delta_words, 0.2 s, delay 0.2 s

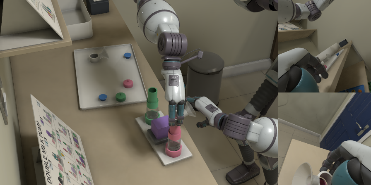R 114 1015 1103, 0 100 -1, -8 -1 -100, 40, tips 20 28 153, 34 89 154, 8 88 154. L 209 1172 1274, -36 81 45, 52 58 -63, 62, tips 22 -16 153, 34 -99 155, 9 -100 155. Base. Camera 1213, -1 64 77, 100 1 0

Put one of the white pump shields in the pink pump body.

R down 11 tipaway 0 close 15t503523494i499487497m500489497 L right 0 close 1t500501500i500500500m500500500 B500500500
